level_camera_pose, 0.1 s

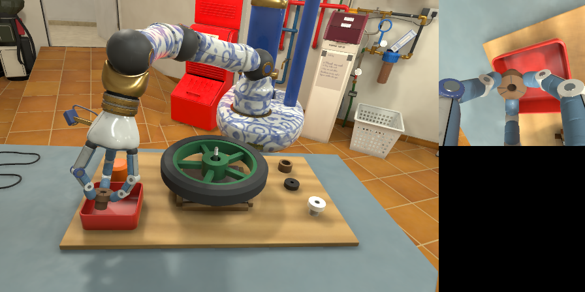R -182 346 412, -17 94 -30, 68 33 66, 28, tips 0 -22 146, 19 12 146, -19 11 146. Camera 1277, 4 49 87, 100 -9 0
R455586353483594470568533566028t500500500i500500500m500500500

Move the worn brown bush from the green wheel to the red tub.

R455591353483594470568533565014t500508496i491494496m509494495
